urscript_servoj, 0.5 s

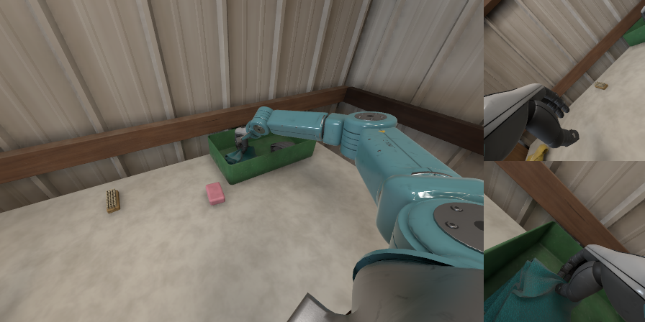R joints 86 63 -87 75 58 -43 42, 640 -490 66, 11 -3 -99, 96 -27 11, 8, tips 12 37 124, 21 59 125, 4 61 125. L joints 40 66 -27 133 43 -56 38, 519 243 177, 38 -14 -91, -86 31 -41, 38, tips 15 -21 125, 21 -73 125, 4 -73 125. Torso joints 243. Base. Head -42 38. Camera 159 -58 509, 59 -53 -61, -67 -74 0
servoj([1.5043, 1.1061, -1.5130, 1.3072, 1.0173, -0.7457, 0.7381]) # right
rq_move(233) # right
set_thumb([0.012, 0.037, 0.124]) # right
set_index([0.021, 0.059, 0.125]) # right
set_middle([0.004, 0.061, 0.125]) # right
servoj([0.7043, 1.1543, -0.4757, 2.3172, 0.7491, -0.9783, 0.6694]) # left
rq_move(155) # left
set_thumb([0.015, -0.021, 0.125]) # left
set_index([0.021, -0.073, 0.125]) # left
set_middle([0.004, -0.073, 0.125]) # left
set_torso([0.243])
set_base([0.000, 0.000, 0.0000])
set_head([-0.7338, 0.6617])

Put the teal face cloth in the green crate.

servoj([1.4702, 0.9404, -1.4999, 0.9993, 1.1219, -0.6497, 0.5688]) # right
rq_move(254) # right
set_thumb([0.016, 0.049, 0.120]) # right
set_index([0.021, 0.051, 0.123]) # right
set_middle([0.004, 0.058, 0.123]) # right
rq_move(156) # left
set_thumb([0.015, -0.020, 0.125]) # left
set_base([0.000, 0.000, -0.0001])
